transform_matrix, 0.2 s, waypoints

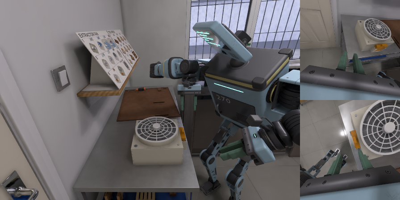R 405 -48 220, 14 19 -97, 79 -61 -1, 50. L 532 251 225, 47 -60 -65, -79 -62 0, 19. Base. Camera 910 456 606, -44 -79 -43, -86 51 -6
right matrix: 0.597 0.789 0.144 0.405 0.765 -0.614 0.194 -0.048 0.242 -0.006 -0.970 0.220; gripper: 0.050
left matrix: 0.400 -0.788 0.468 0.532 -0.506 -0.616 -0.604 0.251 0.764 0.004 -0.645 0.225; gripper: 0.019
base: 0.000 0.000 0.000

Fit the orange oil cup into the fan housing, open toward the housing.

done
